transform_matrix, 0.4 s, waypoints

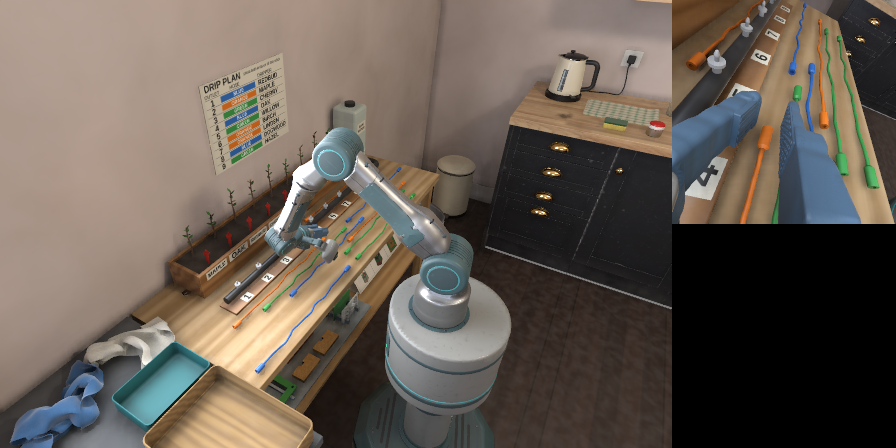R 453 -264 51, -29 -84 -45, -96 27 11, 24. Base. Camera 92 916 1001, 21 -77 -60, -97 -25 -1
matrix: -0.028 -0.955 -0.294 0.453 -0.460 0.273 -0.845 -0.264 0.887 0.112 -0.447 0.051; gripper: 0.024
base: 0.000 0.000 0.000

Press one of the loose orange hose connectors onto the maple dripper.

matrix: -0.067 -0.984 -0.164 0.475 -0.488 0.176 -0.855 -0.269 0.870 0.023 -0.492 0.041; gripper: 0.009
base: 0.001 0.000 0.000
